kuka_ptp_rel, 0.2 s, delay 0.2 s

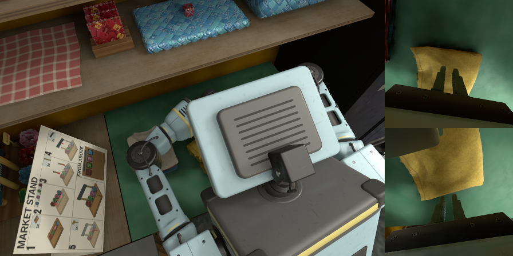R joints 128 20 -97 122 94 -83 100, 367 -35 91, 1 -1 -100, 2 -100 1, 17. L joints 118 7 -87 86 -92 93 80, 493 -32 92, 0 0 -100, 1 -100 0, 17. Torso joints 366. Base. Camera 53 245 980, 48 -21 -86, -46 -89 -4

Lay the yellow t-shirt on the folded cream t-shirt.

R: PTP_REL {A1 0.00, A2 -0.09, A3 0.00, A4 -0.08, A5 0.02, A6 -0.02, A7 0.01}
L: PTP_REL {A1 -0.01, A2 0.08, A3 0.01, A4 0.06, A5 0.00, A6 -0.02, A7 -0.02}
SET_base({forward -2.0, left -0.2, turn_left -3.47})
